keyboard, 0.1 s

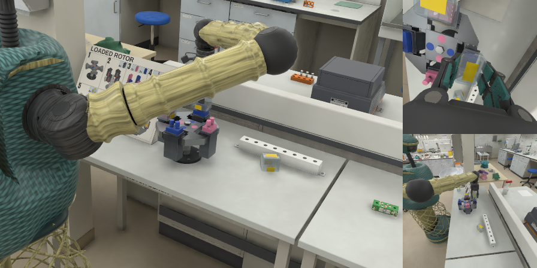R 52 671 1583, 0 100 0, 50 0 86, 46. Base. Camera 881, 3 46 89, 100 -7 0

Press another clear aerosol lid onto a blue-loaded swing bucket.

> a1 f6 x9
